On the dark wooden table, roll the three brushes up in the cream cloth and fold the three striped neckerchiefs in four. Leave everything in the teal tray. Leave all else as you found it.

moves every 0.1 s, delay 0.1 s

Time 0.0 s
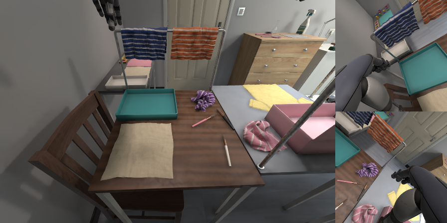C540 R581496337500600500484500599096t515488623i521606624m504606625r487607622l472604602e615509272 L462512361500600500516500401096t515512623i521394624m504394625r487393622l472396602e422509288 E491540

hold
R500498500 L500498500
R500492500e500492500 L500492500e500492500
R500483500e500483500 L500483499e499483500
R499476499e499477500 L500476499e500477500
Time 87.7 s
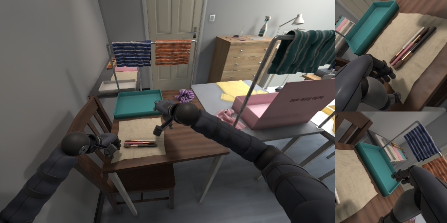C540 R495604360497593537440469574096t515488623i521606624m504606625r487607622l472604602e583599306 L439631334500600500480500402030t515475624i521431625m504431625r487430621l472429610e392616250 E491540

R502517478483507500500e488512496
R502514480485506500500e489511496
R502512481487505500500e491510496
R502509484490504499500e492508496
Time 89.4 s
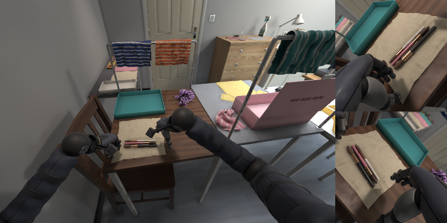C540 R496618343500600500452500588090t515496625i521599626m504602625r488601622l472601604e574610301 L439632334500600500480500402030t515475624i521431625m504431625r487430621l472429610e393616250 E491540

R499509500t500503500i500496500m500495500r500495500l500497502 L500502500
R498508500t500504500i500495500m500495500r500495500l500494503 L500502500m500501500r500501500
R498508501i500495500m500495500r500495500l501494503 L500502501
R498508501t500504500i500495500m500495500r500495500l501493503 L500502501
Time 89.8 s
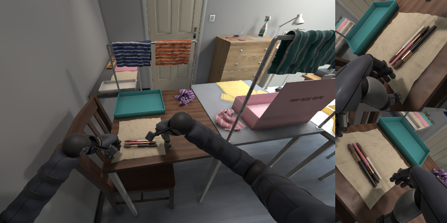C540 R495622343500600501452499588080t515500625i521593625m504595625r488594622l472598606e575612300 L439633334500600501480501402029t515475624i521431625m504431625r487430621l472429610e392616249 E491540

R498508500t500504500i500495500m500495500r500495500l500496501 L500502500
R498508499501500501500t500504500i500495500m500495500r500495500l500496501 L500502500
R498508500t500504500i500495500m500495500r500495500l500495501 L500502500501500499500
R499508500t500507500i500495500m500495500r500495500l500498500 Lt500499500i500501500
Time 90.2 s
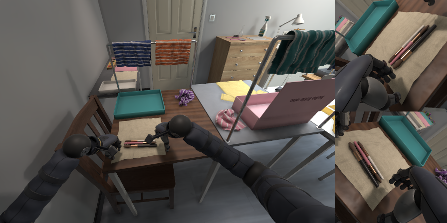C540 R494626343500600501452499588069t515504625i521587625m504589625r488588622l473588609e575613298 L439634334500600501480501402029t515475624i521431625m504432625r487431621l472429610e393617249 E491540

R498508500t500504500i500495500m500495500r500495500l499500499 L500501500
R498508500t500507500i500495500m500495500r500495500l499498498 L500502500
R498508500t500504500i500495500m500495500r500495500l499497498 L500502500
R498508500t500507500i500495500m500495500r500495500l499496498 L500502501l500501500
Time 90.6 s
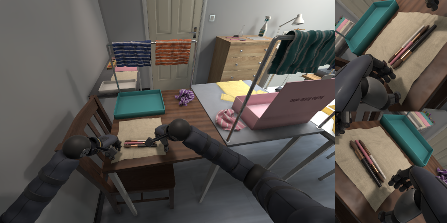C540 R493629343499600502452498588057t515510625i521581625m504583625r488582622l473583611e575614297 L439635335501600502480502402028t515474624i521432625m504432625r487431621l472429610e393617248 E491540

R498508501t500504500i500495500m500495500r500495500 L500502501
R498508501t500507500i500495500m500495500r500495500l500495500 L500502500
R499508500t500504500i500495500m500495500r500495500l500495500 L500502500501500500500
R499508500t500504500i500495500m500495500r500495500l500494500
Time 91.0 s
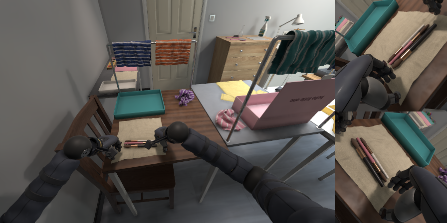C540 R492633344499600502452498588044t515517625i521575625m504577625r488576622l472578609e575615296 L439635335501600502480502402028t515474624i521432625m504432625r487431621l472430610e393617248 E491540

R499508500501500501500t500505500i500495500m500495500r500495500l500495500 L500501500
R498508500i500496500m500495500r500496500 L500502500
Rt500505500m500496500
Rt500509498i500495499m500497499
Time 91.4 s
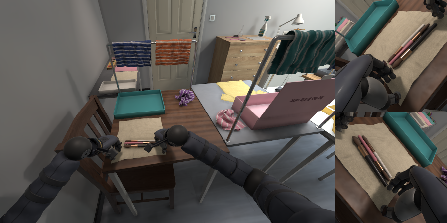C540 R492636344498600502452497588033t515522625i521569625m504571625r488570622l472571609e575617294 L439636335501600503480503402028t515474624i521432625m504432625r487431621l472430610e393617247 E491540

Rt500502500i500499500m500499500
Ri500501500
R500501500
R500503500 L500503500
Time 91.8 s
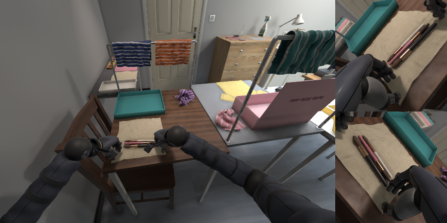C540 R491636344498600502452497588026t515527624i521567625m504568625r488569622l472571609e575617294 L439636335501600503480503402028t515474624i521432625m504432625r487431621l472430610e393618247 E491540

R501506499 L500506500
R501507499 L500508500
R501507500 L500507500
R500506500 L500505500
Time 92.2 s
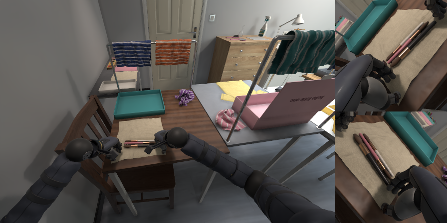C540 R492639343498600502452497588028t515526625i521568625m504568625r488569622l472571609e575618293 L439639335501600502480503402028t515474624i521432625m504432625r487431621l472430610e393618246 E491540

R500504500 L500504500
R500503500 L500503500
R500503500 L500503500
R500503500 L500503500
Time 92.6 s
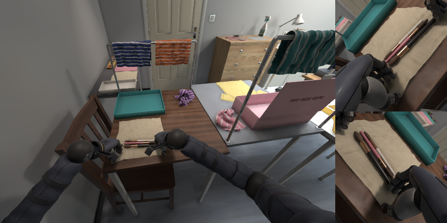C540 R492641344498600502452497588028t515526625i521568625m504568625r488569622l472571609e576618292 L439640335501600503480503402028t515474624i521432625m504432625r487431621l472430610e393619246 E491540

R500503500 L500503500
hold
hold
hold
